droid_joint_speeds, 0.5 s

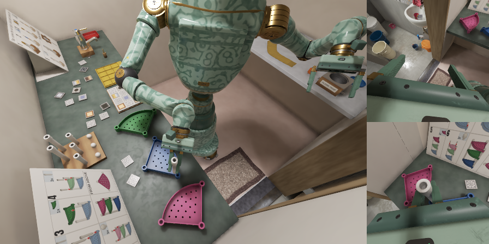R joints 64 20 -76 91 38 -90 -78, 613 -72 162, 79 -4 -61, -5 -100 0, 16. L joints -31 49 74 143 -130 104 -47, 307 442 339, 74 -8 -67, -36 -89 -29, 110. Torso joints 405. Base. Camera 803 -25 754, -56 -6 -83, -15 99 3

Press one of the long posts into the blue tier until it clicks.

[-0.03, -0.04, -0.05, -0.07, -0.09, 0.09, 0.01, 1.00, 0.00, 0.00, 0.00, 0.00, 0.00, 0.00, 0.00, 0.00, 0.000, 0.000, 0.000, 0.000]
